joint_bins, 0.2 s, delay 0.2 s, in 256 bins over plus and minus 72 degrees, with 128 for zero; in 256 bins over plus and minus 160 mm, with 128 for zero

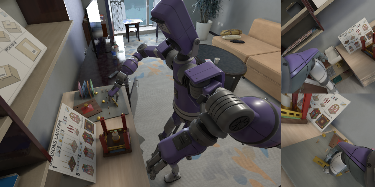R joints 66 69 -86 102 52 -27 30, 447 -288 42, 0 3 -100, 94 35 2, 16, tips 15 31 125, 24 62 125, 6 62 125, -10 40 66. L joints 86 107 -39 103 103 -86 2, 300 500 463, 0 0 -100, -100 0 0, 96, tips 15 12 123, 21 -106 124, 4 -106 125, -13 -107 122. Torso joints 518. Base. Camera 414 689 893, -15 -76 -63, -97 23 -4

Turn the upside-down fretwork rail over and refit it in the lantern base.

125 127 130 131 116 123 136 42 128 128 128 128 128 128 128 128 128 128 128 128 128 128 128 128 128 128 128 255 128 128 128 128 128 128 128 128 128 128 128 128 128 128 128 128
